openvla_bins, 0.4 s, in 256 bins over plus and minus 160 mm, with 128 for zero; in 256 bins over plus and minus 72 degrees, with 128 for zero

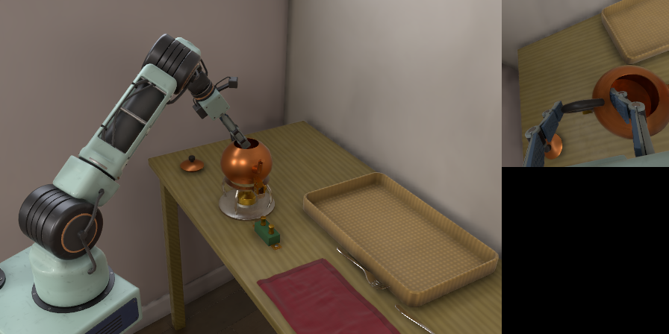R -39 -93 1614, 47 59 66, 41 52 -75, 91. Base. Camera 935, 1 -86 -51

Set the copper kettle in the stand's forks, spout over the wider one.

129 133 129 129 128 128 151 128 128 128
